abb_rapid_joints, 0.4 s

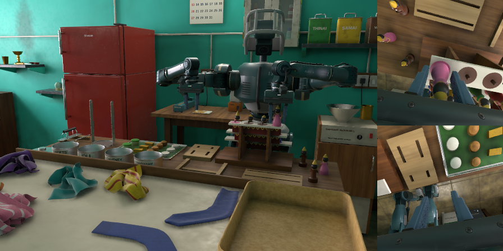R joints 92 72 -72 125 -78 105 -125, 344 -293 211, 0 0 -100, -1 -100 0, 42. L joints 102 33 -90 94 100 -96 62, 477 127 205, 0 0 -100, 1 -100 0, 42. Torso joints 329. Base. Camera 1822 228 475, -92 -33 -22, -34 94 1
T_ROB_R: MoveAbsJ [92.4,72.2,-72.5,125.4,-77.6,105.4,-124.6], vmax, fine, tool0;
T_ROB_R: g_MoveTo 42.2;
T_ROB_L: MoveAbsJ [101.8,32.8,-89.9,93.5,100.2,-95.5,61.6], vmax, fine, tool0;
T_ROB_L: g_MoveTo 42.2;
Set_torso [328.8];
Set_base [0.0,0.0,0.0];

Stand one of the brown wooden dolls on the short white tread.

T_ROB_L: MoveAbsJ [106.9,31.4,-86.1,89.2,104.1,-102.1,60.1], vmax, fine, tool0;
T_ROB_L: g_MoveTo 45.2;
